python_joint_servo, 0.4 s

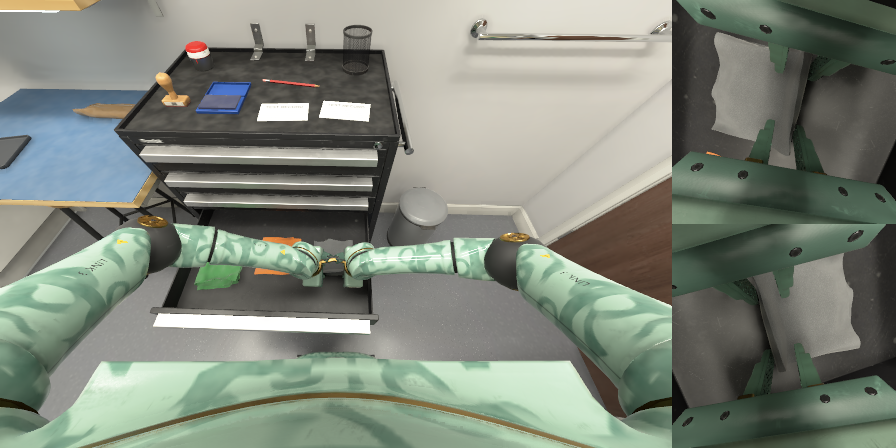R joints 58 17 -105 81 50 -60 15, 417 -34 597, 24 15 -96, 97 -2 24, 30. L joints 64 17 -114 82 51 -54 17, 418 48 598, 23 -17 -96, -97 3 -24, 27. Torso joints 282. Base. Head 0 58. Camera 158 0 1302, 53 0 -85, 0 -100 0
right.servo_j([1.005, 0.291, -1.826, 1.412, 0.867, -1.055, 0.268])
right.gripper.move(0.030)
left.servo_j([1.120, 0.298, -1.995, 1.439, 0.889, -0.942, 0.297])
left.gripper.move(0.027)
torso.move(0.282)
base.move(0.000, 0.000, 0.000)
head.move(-0.001, 1.013)

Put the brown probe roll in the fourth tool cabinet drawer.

right.servo_j([1.013, 0.287, -1.826, 1.401, 0.924, -1.050, 0.234])
left.servo_j([1.128, 0.295, -1.998, 1.432, 0.934, -0.933, 0.269])
